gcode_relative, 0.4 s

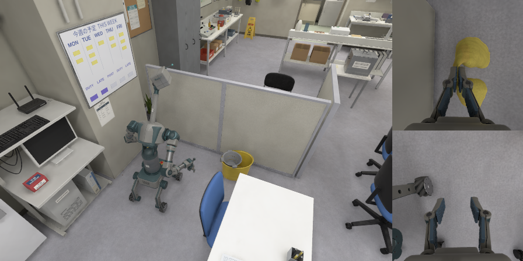R 185 -384 308, 27 1 -96, -10 -99 -3, 52. L 524 386 155, 41 22 -89, -7 -96 -27, 2. Base. Camera -1168 -948 2197, 71 26 -66, 34 -94 -1

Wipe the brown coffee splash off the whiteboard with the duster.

T1 G91 G1 X-0.2 Y0.1 Z0.3
T2 G91 G1 X-58.7 Y71.0 Z-21.3 A4.5 B3.8 C1.4 S0.0
